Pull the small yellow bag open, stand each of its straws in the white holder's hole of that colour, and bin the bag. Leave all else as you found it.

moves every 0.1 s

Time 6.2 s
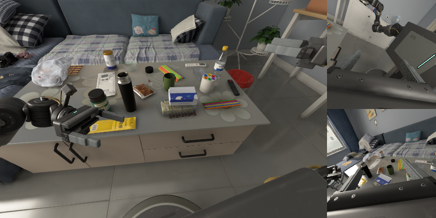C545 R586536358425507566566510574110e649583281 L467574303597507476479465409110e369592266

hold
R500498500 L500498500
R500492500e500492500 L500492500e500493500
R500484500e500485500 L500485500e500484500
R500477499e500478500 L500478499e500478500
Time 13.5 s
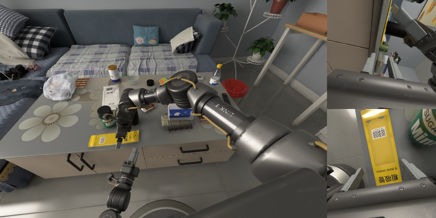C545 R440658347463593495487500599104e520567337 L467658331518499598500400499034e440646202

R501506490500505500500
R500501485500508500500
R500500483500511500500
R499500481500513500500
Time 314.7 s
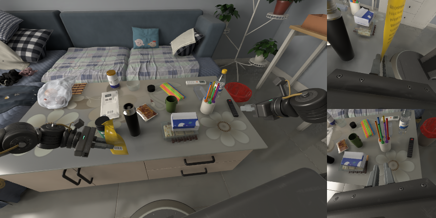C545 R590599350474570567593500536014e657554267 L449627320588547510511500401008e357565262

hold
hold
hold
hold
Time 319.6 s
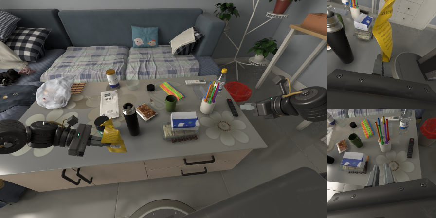C546 R590599350474570566593500537014e657554267 L449619316588546511511502401002e355560258

R501502496 L501505485
L501505484
L502505482
R501501496 L502505480
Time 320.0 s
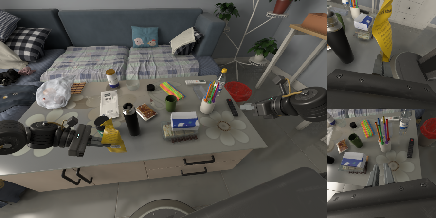C546 R590599350474570566593500537014e657554267 L449619316588547511512502401002e355560257

L502505479
R501501496 L502505477
L502506475
L502506474
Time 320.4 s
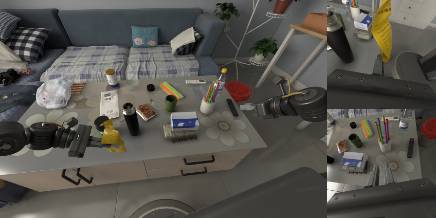C546 R590599350474570566593500537014e657554267 L449619316587547512512503401002e355560257

L502506472
L503506471
R501500496 L503506469
L503506467
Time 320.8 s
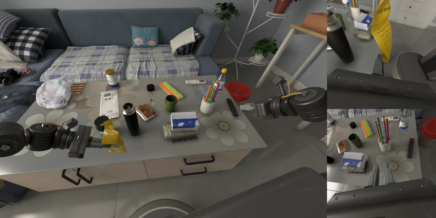C546 R590599350474570566593500537014e657554267 L449620315587547513512504401002e355560256

L503506466
L503506464
L504506462
R501499496 L504506461
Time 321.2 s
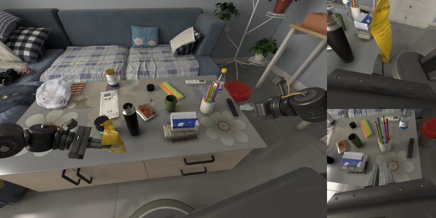C546 R590600350474570566593500537014e657554266 L449620315587548513513505401002e354560256

L504506459
L504506458
L505506456
R500498496 L505506456
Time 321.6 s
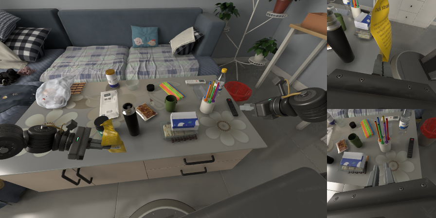C546 R590600350474570566593500537014e657554266 L449620314587548514513505401002e354560255

hold
hold
L505505457
hold
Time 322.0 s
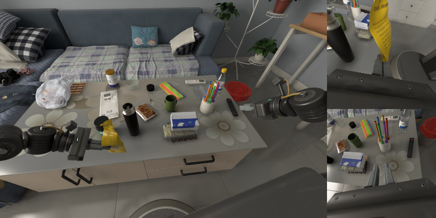C546 R590600350474570566593500537014e657553267 L449621314587548515513506401002e354561254

R501497497501500500500 L501497498501500500500 B500500500
hold
L501497499
L501496499500500500500
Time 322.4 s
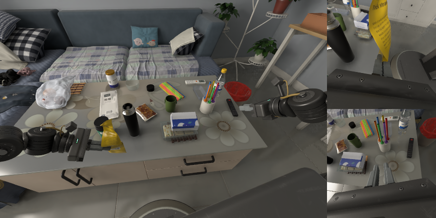C546 R590601351474570567593499537014e657554267 L449621313587548515513507401002e354561254

hold
R500494496 L500495499500500500514
hold
L499495499
hold
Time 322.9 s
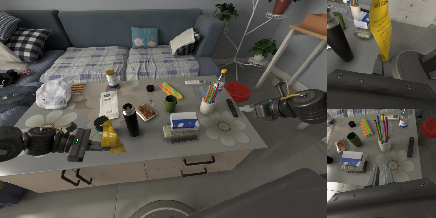C545 R590600350474570566593500537014e657554267 L448621314586548514513506401002e354561254

L498494499
R500496499
L499498500
R501499499
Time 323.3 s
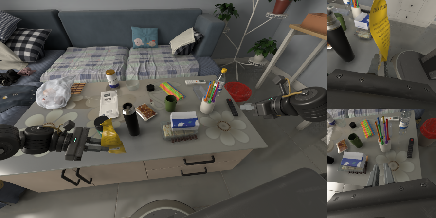C545 R590598350474570567593500537014e657554268 L448619314586548515513506401016e353560254

L499501500
L499502499
hold
L499503499
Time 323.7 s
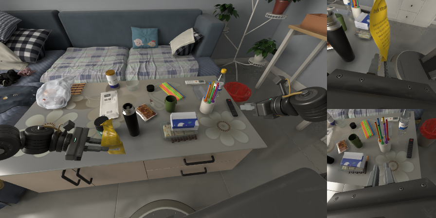C545 R590599351474570567593500537014e657554268 L447619314586548515513506401016e353561254

L498503499
R499502499
R499502500 L497502499
hold
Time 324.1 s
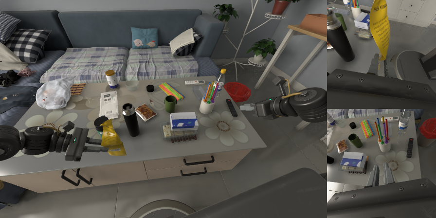C545 R590599351474570567593500537014e657554268 L446620314586548515513506401016e353561254

L498502499
hold
L498502500
L498501500
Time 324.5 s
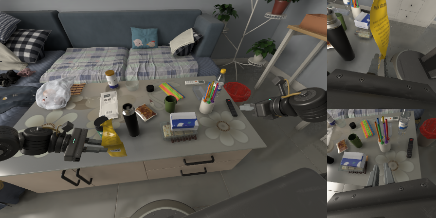C545 R590599351474570567593500537014e657554268 L446620314586548515513506401016e353561254

L498501500
L498501500
hold
L498501500
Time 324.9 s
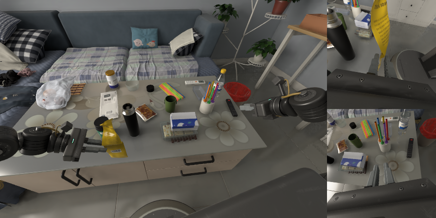C545 R590599351474570567593500537014e657554268 L445620314586548515513506401016e352561253

hold
hold
hold
hold
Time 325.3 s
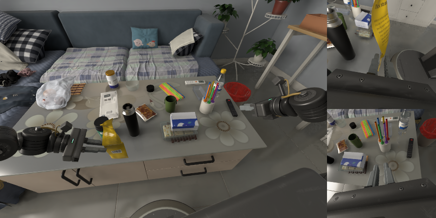C545 R590599351474570567593500537014e657554268 L445620314586548515513506401016e352561253

hold
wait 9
L499500499500500500529
L497499499
L496498499
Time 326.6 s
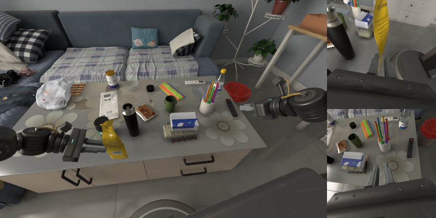C545 R590599351474570567593500537014e657554268 L444620314586548515513506401017e352561253

L496498500
L497498500
L497498499
L497498499
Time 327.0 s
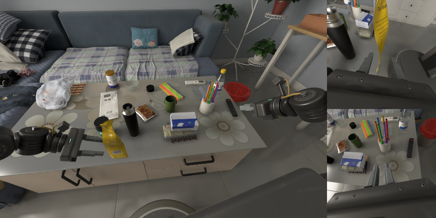C545 R590599351474570567593500537014e657554268 L443619313586548515513506401045e352560252

L497498499
L497499500
L496499500
L496498500
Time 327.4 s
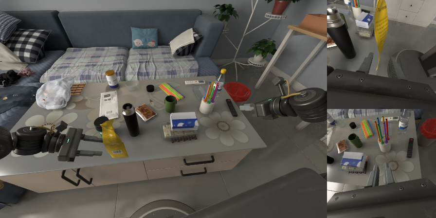C545 R590599351474570567593500537014e657554268 L442619313586548515513506401045e351560251

L496498499
L497498499
L497498499e499496500
L497498499e499496500
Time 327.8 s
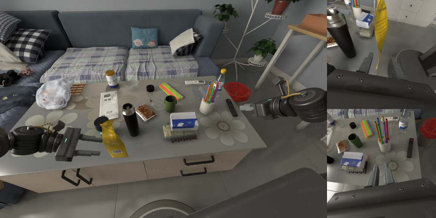C545 R590599351474570567593499537014e657554268 L440618313586548515513506401045e351558250

L497498499e499498499
Le500498499
L499500500
hold
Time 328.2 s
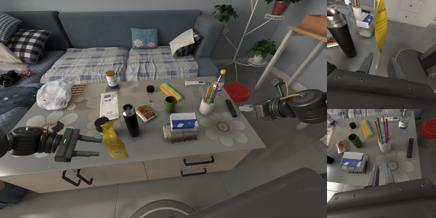C545 R590601351474570567593499537014e657554268 L439619313587548515513506401045e351559249

hold
hold
L505502501
L510505502
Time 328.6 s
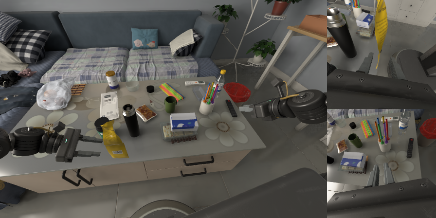C545 R590601351474570567593499537014e657554268 L441620313586548515513506401045e351559250

L513507502
L513507502
L513507502
L512507502
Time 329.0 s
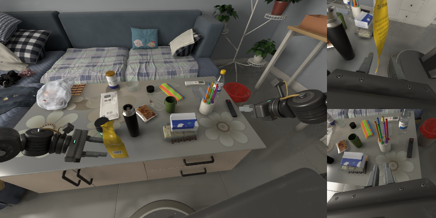C545 R590601351474570567593499537014e657554268 L446622314587548515513506401045e353562254

L507504501
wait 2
L500500500
hold
L500500500500500500497
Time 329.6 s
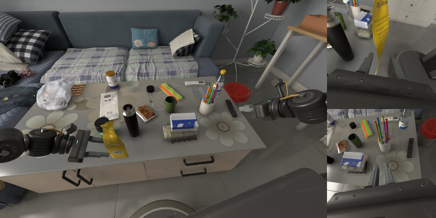C545 R590601351474570567593500537014e657554268 L447623314586548515513506401045e354563255

hold
L500500500500500500497
hold
L500500500500500500497
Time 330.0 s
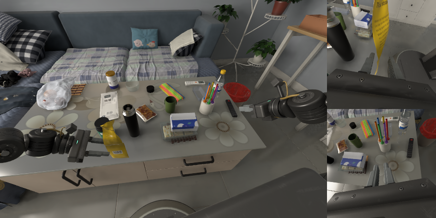C545 R590601351474570567593499537014e657554268 L447623314586548515513506401039e354563255

hold
L500500499500500500497
hold
L500500500500500500497
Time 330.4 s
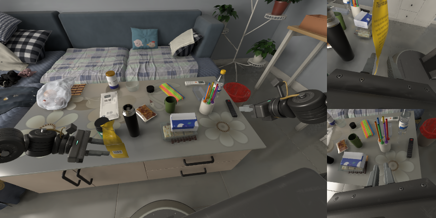C545 R590601351474570567593500537014e657554268 L447623314586548515513506401033e353563255

hold
L500500500500500500497
hold
L500500500500500500497
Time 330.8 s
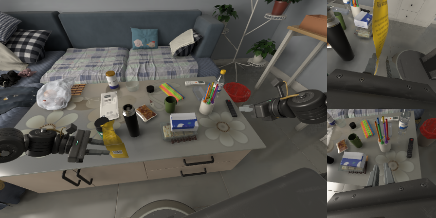C545 R590601351474570567593500537014e657554268 L447623314586548515513506401027e353563255

hold
L500500500500500500497
hold
L500500500500500500497
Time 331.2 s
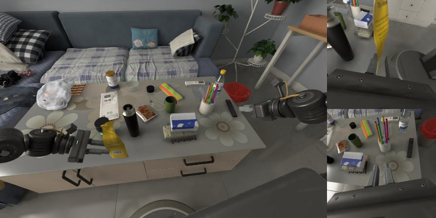C545 R590601351474570567593500537014e657554268 L447623314586548515513506401021e353563255

hold
L500500500500500500497
hold
L500500500500500500497
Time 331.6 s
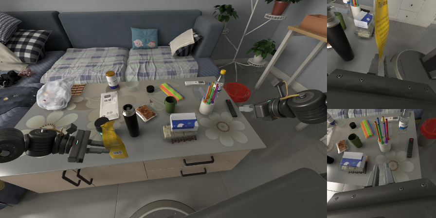C545 R590601351474570567593500537014e657554268 L447623314586548515513506401015e354563255

hold
L500500500500500500497
hold
L500500500500500500497
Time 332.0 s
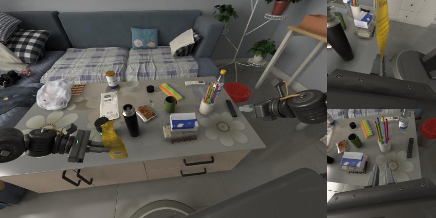C545 R590601351474570567593500537014e657554268 L447623314586548515513506401007e354563255

hold
hold
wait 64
L500499499
L500500497
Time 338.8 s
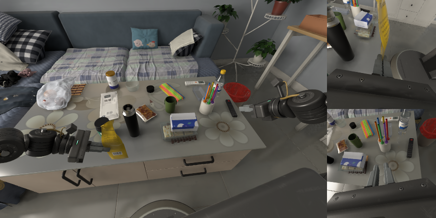C545 R590601351474570567593500537014e657554268 L447623314586548515513506401002e353563255

L500500496
L500500496
L500500495
L500500495
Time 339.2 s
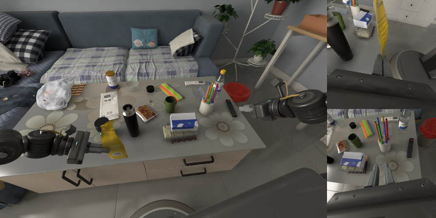C545 R590601351474570567593500537014e657554268 L447623313586548515513506401002e353563254

L501500495
L501500494
L501500494
R499499499 L500500494
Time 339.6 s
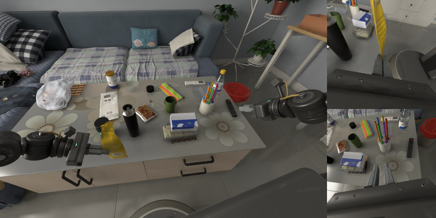C545 R590601351474570567593500537014e657554267 L448623311586548515513506401002e353563253

L500500494
L499500493
L500500493
R499499500 L500500492
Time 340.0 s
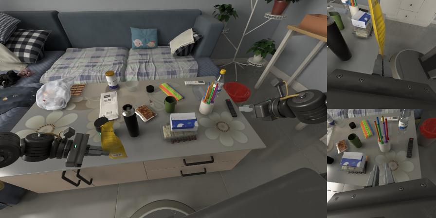C545 R589601351474570567593500537014e657554267 L448623310586548515513507401002e352563252

L500500491
L500500490
L500500488
L500500487
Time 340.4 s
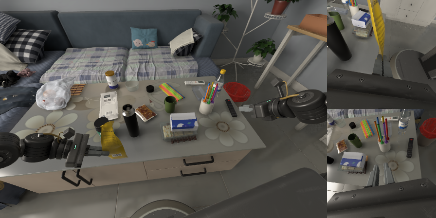C545 R589601351474570567593500537014e657554267 L448623310586548515514507401002e352563251

L500500485
R499499499 L501500484
L501500483499500499500
R499499499 L501500482
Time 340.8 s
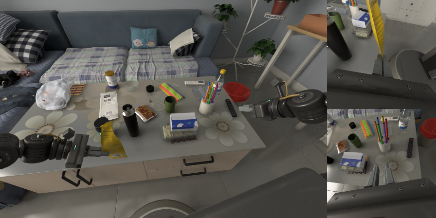C545 R589601351474570567593500537014e657554267 L448623309586549516514508401002e352563251

L501500480
L501500479
L501500477
L501500478
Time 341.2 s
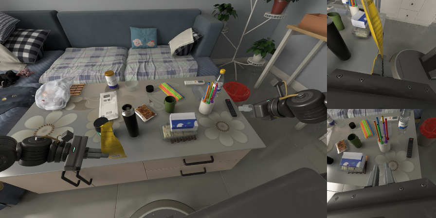C546 R589601351474570567593500537014e657554268 L448623307586548517515508401002e351563249

R499498498500499500500 L500500480
L500501483
R499497498 L500501484
L500501484
